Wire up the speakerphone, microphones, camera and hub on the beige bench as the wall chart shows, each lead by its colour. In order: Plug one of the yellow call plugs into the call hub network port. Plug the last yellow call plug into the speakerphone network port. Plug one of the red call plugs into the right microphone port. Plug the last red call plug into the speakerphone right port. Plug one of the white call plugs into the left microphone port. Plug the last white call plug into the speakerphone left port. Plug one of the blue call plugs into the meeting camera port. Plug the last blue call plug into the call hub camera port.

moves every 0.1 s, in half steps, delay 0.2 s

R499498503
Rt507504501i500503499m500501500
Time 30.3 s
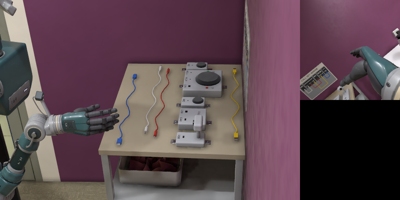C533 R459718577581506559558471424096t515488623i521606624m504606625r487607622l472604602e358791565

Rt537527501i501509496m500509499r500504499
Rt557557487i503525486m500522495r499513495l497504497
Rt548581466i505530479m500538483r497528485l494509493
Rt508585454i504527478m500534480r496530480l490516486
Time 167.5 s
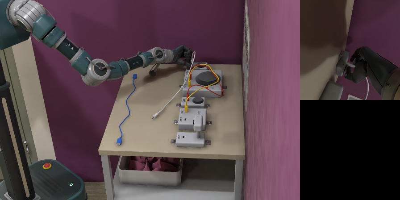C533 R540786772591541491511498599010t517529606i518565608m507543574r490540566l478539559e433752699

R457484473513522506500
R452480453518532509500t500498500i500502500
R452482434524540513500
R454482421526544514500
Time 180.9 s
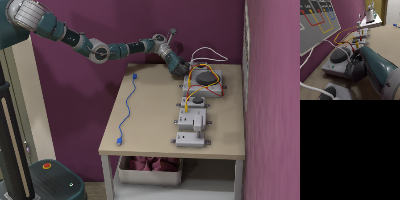C533 R537784747581556483487489401000t522537606i519557608m507545563r489543556l478542551e431749740

R492492501t499520486i504479484
R492492501
R492494503502500499500
hold
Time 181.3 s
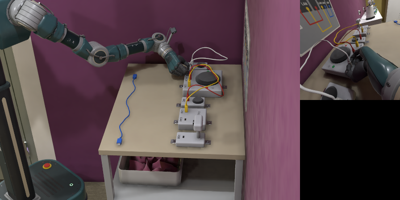C533 R537784748581557487487495401000t521537607i519557609m507545563r489543556l478542551e429751739

hold
R492500503
R492506503t500519487i504480485
Rt500509495i502490494
R492502503t500499500i500500501
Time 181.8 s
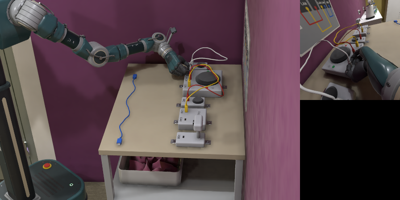C533 R537784748581557487487495401000t520537606i519557609m507545563r489543556l478542551e429751739

R492500503i500501500
Rt499499500i499502500
Rt499498500i499502499
Rt500496500i499503499
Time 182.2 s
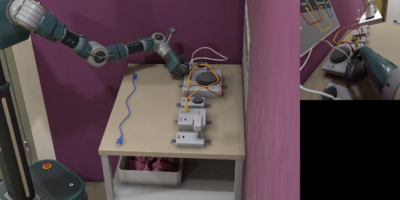C533 R537784748581557487487496401002t521535607i519559610m507545563r489543556l478542551e429751739

R497496499t499494500i499507499m500499505r500500503l500498504
Rt498496500i499505499m500498507r500499504l500499503
Rm500499507r500498507l501498505
Rt498500500m500500506r500499504l501500503
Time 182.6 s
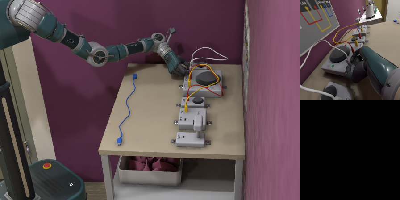C533 R537784748581557487487496401009t520530607i518564608m507544566r490542558l478541553e429751739

Ri500499500r500501503l500500503
Rr500500502l500500502
Rm499500501
Rl501500501
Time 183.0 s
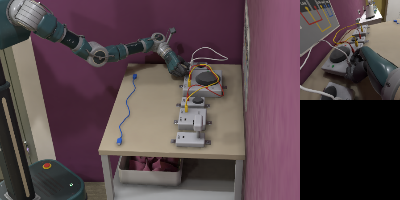C533 R537784748581557487487496401010t518529607i517565608m507543573r490541564l478540558e429751739

R488492496498498501500r500500501l501500501
R473484490496494506500
R455480473490488514500r500499501
R441476451484482520500l500499501
R433478428478476527500t499495500i499505499
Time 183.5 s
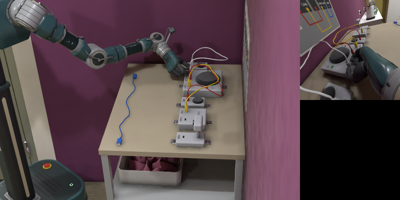C533 R533782747580559488491493401009t517529607i517565608m506543574r490541565l479540559e424757735

R432480413475472532500
R429484406473470533500i500504500e449540391
R429484400473470533500e453528381
R431486397474470534500e453514381
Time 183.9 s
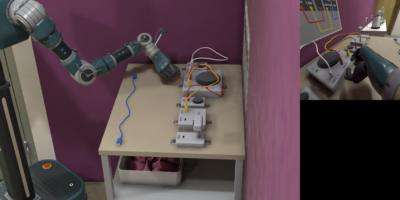C533 R520779732568573492512478403016t517525607i517569607m506543574r490540566l478539559e412768715

R432486396476470534500e453502383
R432490396476472534500e453492381
R432492395473472533500e450482380
R434492394473470533500e447470383
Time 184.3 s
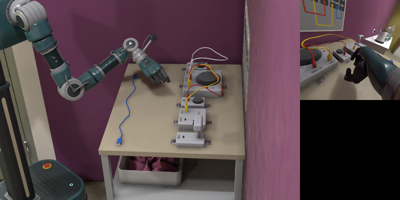C533 R505777710551585491539467414017t517525607i517570608m506543574r490540566l478539559e401769690

R436494393474470534500e444460386
R436494395476470534500e441450391
R436496395476470534500e438442394
R436496395474470534500e434434402
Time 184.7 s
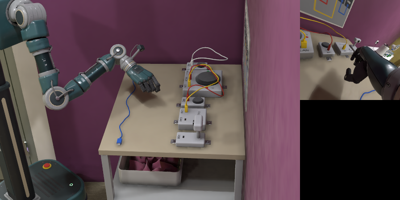C533 R491776688533593483564465432017t517525607i517570608m506543574r490540566l478539559e389762666

R436498395474470534500e432428413
R439500396473470533500e431422422
R439504398473470533500e433422434
R443506403474470534500e432448462
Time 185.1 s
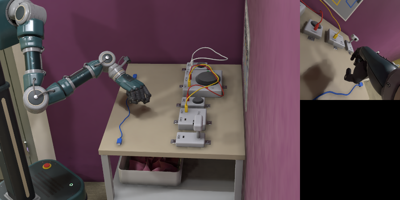C533 R479776668517595473583471452017t517525607i517570608m506543574r490540566l478539559e379751651

R445510407474470534500e433478491
R451514420475474532500e442494505
R461518437478476527500e460494506
R475520458484482520500e474498505
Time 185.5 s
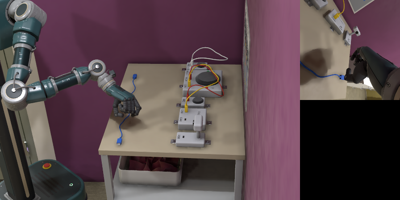C533 R465778645501589455597488478017t517525607i517570608m506543574r490540566l478539559e361740643

R483522474490488514500e486506507
R492518488e493514511
Re496518514
R499502503498500501500
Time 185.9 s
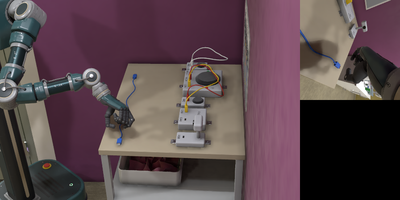C533 R460782636495584446600500491017t517525607i517570608m506543574r490540566l478539559e357740644

hold
hold
hold
hold
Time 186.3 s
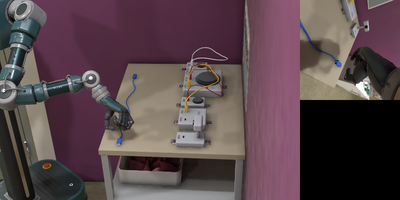C533 R460783635495584446600500491017t517525607i517570608m506543574r490540566l478539559e357742645

hold
R501500504
hold
R501500504
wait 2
R501512502
R501526502
R501540502502498499500
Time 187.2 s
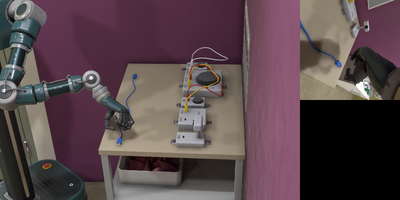C533 R460783636495584446600500491017t517525607i517570608m506543574r490540566l478539559e357742645

R499546504502496499500
R499544503
R499536503500498500500
R501524502
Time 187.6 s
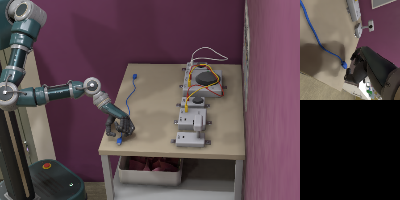C533 R460792636496584446600500492017t517525607i517570608m506543574r490540566l478539559e356745648

R499516503
hold
R499502503
hold
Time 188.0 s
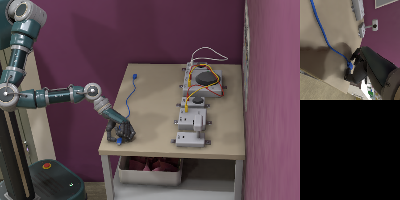C533 R460796636497584446600500493017t516525607i517570608m506543574r490540566l478539559e356746649

hold
Rt501505500i500495500
hold
Ri500495500
Ri501495500
hold
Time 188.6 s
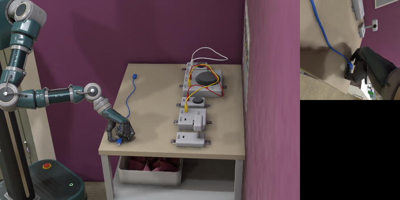C533 R460796636497584446600500493011t517529606i517566607m506543574r490540566l478539559e356747649

Rt501502500i501495500
Rt500503500i500496501
Ri500496501
Rt500500499i500499499
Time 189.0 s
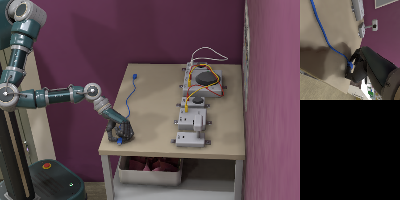C533 R461796636497584447600500493006t517531607i518561608m506543574r490540566l478539559e356747649

Rt501502498i501497498m500501498r500500498l501501498
Rt501505497i501495497m501500497r500500497
Rm501500497l501500497
Rt501505498i501494498m500500497r500500497l501500498
Rm500500497r500500497l501500498
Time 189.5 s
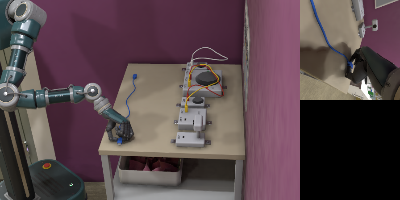C533 R461796636497584447600500493005t518532606i518561607m506543571r490540564l479540558e356747649

Rm500500497r500500497l500500498
Rt500505498m500500497r500500497l500500498
hold
R501494502502502499500t501510495i502488494m500501498r500501498l500501498
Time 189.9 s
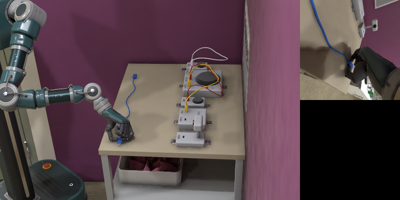C533 R460796636497584447600500493005t518532606i518561607m506543568r490540561l479540555e356747649

R504478501504506494500t502517491i503482490m500501498
R511464501510512486500t502519490i503481489m500501498
R517460500516520480500t501514492i502485491m500501498r500501498l500501498
R525464500522526473500t501510495i501489494m500501498
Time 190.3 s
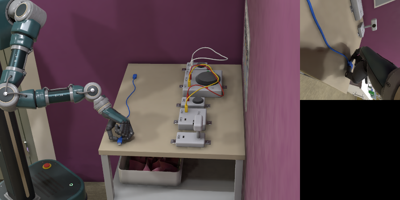C533 R461793636497586449599497490005t518532606i519560608m506544565r490541558l478540553e356747650

R531468498525530468500t501509495i499490494
R535472498525532468500r500501499
R536474500527532467500r500502499l500501500
R538478500526532466500
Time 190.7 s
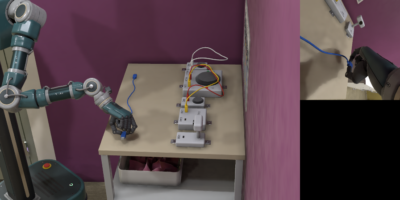C533 R467786636507593463593481470006t517532607i519561608m506545562r490541556l478541551e358755657

R538480500526532466500
R538482500524532466500
R540484499525532468500
R540488499525532468500
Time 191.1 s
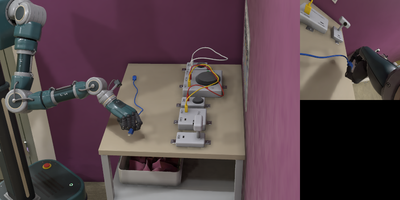C533 R476782636523595479577469445006t518532607i519561608m506545562r490543556l478542551e365764668

R540488501526532466500e548530553
R540490501526532466500e549526557
R540490501524530466500
R540492501525530468500
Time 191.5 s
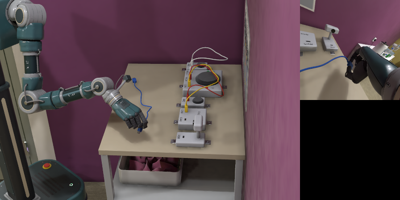C533 R485779636541591490554467423006t518532607i519561608m506545562r490543556l478542551e375770679

R540494501527532467500
R542496500526532466500
R542498500524532466500
R542500500524532466500
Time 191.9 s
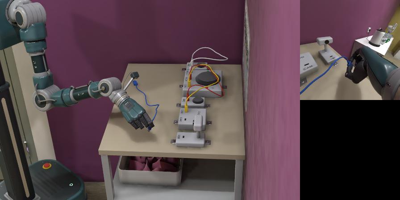C533 R493777636557582495532472409006t518532607i519560608m506545562r490543556l478542551e384773690

R542504500526532466500t501511494i502488493
R539508501525530468500
R532510502521526474500
R525514500515518482500e542486530
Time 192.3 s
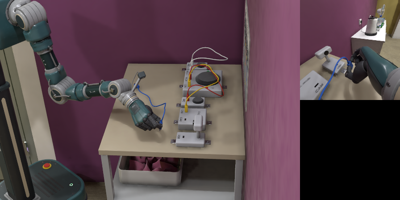C533 R505777635576565494501489401006t518532607i518560608m506545562r490543556l478542551e401772708

R520516497511512488500t501509495i502490494e528490514
R512512498
R504506501501504497500
hold
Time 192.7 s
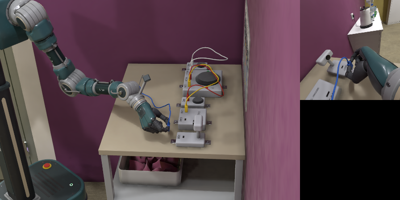C533 R510780635582556491489499401006t518532607i518561608m506545562r490543556l478542551e406771713

hold
hold
hold
hold
R495496498
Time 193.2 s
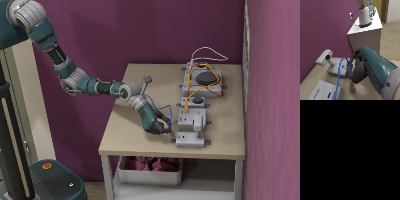C533 R511781635582556489487500401006t518532607i519561608m506545562r490543556l478542551e408770714

hold
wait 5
R509500497
R525500493499500498500
R540500493
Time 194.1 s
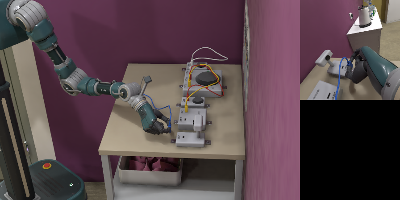C533 R511780634582556489487500401006t518532607i519561608m506545562r490543556l478542551e408770713

R546502493497502497500
R542502492495506498500
R532504495495506498500
R518506498497504497500
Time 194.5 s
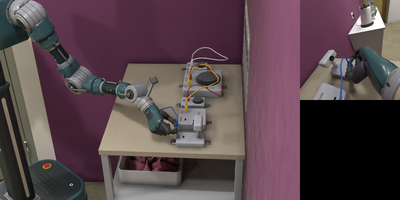C533 R520781633583554488486498401006t518532607i519561608m506545562r490543556l478542551e417766713

R508508499
R501508497
R497508499
R496508501
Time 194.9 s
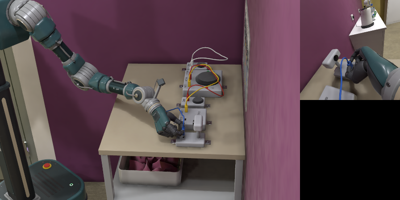C533 R524783632583553484484497401006t518532607i519561608m506545562r490543556l478542551e420764713

R496510501
R498510501498500501500t500510495i501488493
Rt501512494i502486492
Rt500514493i503485491
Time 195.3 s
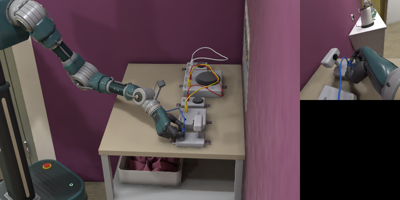C533 R524784632584552484484496401006t519532606i519561608m506545562r490543556l478542551e420764713

Rt501516491i504483489
Rt500519490i502481488
Rt501521489i502480486
Ri504480486
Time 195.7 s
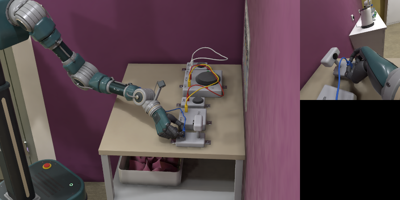C533 R524784632583553484484495401006t519532606i519560608m506545562r490543556l478542551e420764713

R496508501
R496514501
R496518501498500501500
hold
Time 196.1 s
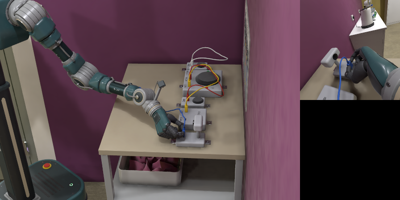C533 R524784631584552484484495401006t519532607i519560608m506545562r490543556l478542551e420764713

hold
R496510501503500503500
R496506501505500502500
hold
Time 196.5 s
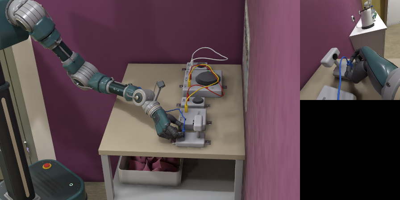C533 R524784631584552483484494402006t519532606i519560608m506545562r490543556l478542551e420764713

hold
R498498501500500500500
hold
hold
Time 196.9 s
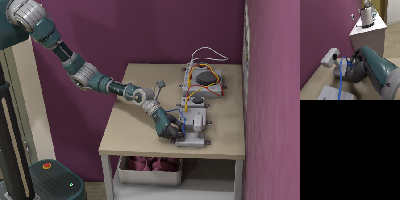C533 R524784631584553484484496401006t519532607i519560608m506545562r490543556l478542551e420764713

hold
hold
R498498501
hold
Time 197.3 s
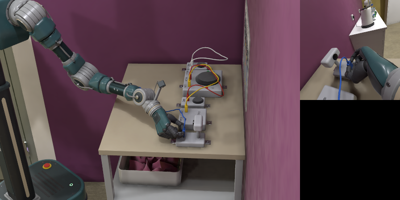C533 R524784631583553484484496401006t519532607i519560608m506545562r490543556l478542551e420764713

hold
hold
R496500499t500513493i502487492
R496504499t500502499i500497499
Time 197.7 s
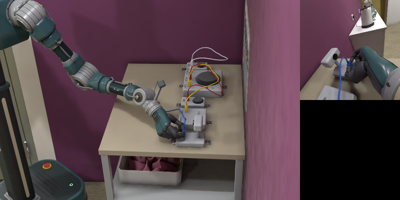C533 R524784632583553484484496401006t519532607i519560608m506545562r490543556l478542551e420764713

R496508501t500499500i500501500
R496510501t500498500
Rt499497501i500502500
R497498499t500497501i500503500
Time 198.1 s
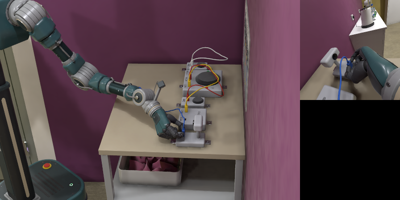C533 R524786632583553484484496401008t519531607i518562608m506545562r490543556l478542551e420764713

Rt499495500i500506500m500499503r500498502l501499502
Rt499497499i499505500m500499506r500499504l500499502
Rt499499499r500497505l501498505
Rm500500506r500499506l500499503
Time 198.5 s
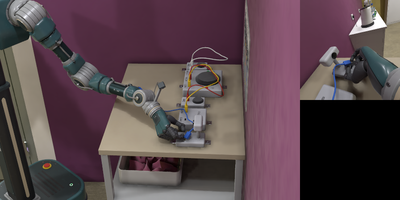C533 R524786632583553484484496401015t518526607i518567608m506544566r490542558l478541552e420764713

Rm500500505l501499505
Rm500499505r500500504
Rl501499503
Rr500500502l500500501
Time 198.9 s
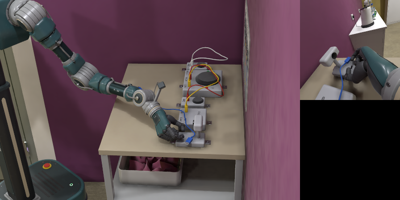C533 R524786632583553484484496401015t518526607i517568608m506544573r490540565l479540558e420764713

Rl500500501
R497494499501500502500l500500501
R497486499503498503500
R497480499505496507500
R497478499505494507500
R498480501504494505500
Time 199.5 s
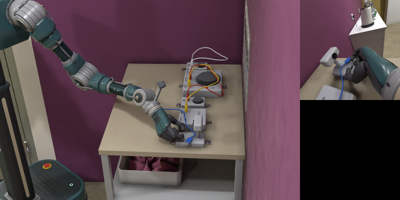C533 R524784631583554486485497401015t518526607i517568608m506543574r490540566l479539560e420764712

R498488501503496503500
hold
hold
hold
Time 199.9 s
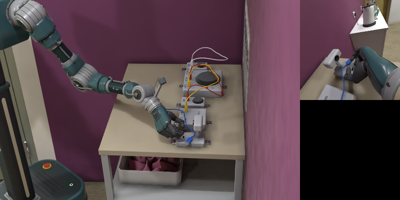C533 R524781632581558489488499401015t518526607i517568608m506543574r490540566l479539560e420764710

Rt500505500i501495500
hold
Ri500495500
Rt500502500i500495500
Ri500495500
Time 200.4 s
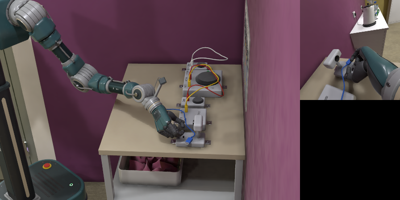C533 R524781632581558490488499401008t518530607i518564608m506543574r490540566l479539560e420764710

Rt500502500i501495500
Rt500503500i501495500
Rt500504500i501495500
Rt500504500i500495500
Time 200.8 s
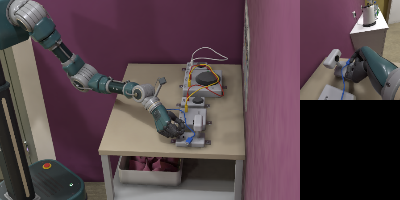C533 R524781632581558490488499401004t517532607i518558608m506543574r490540566l479539560e420764710

Ri500496500
Rt500503500
Rt500503499
Rt500504499
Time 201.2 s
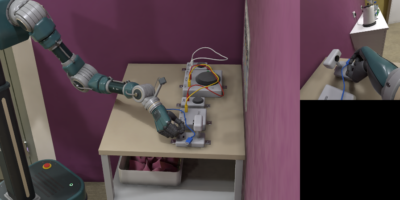C533 R524781632581558490488499401000t518536607i519553608m506543574r490540566l479539560e420764710

Rt500505500
hold
Rt501502499i501496498m500500499r500500499l500500499
Rm500500497r500500497l500500497
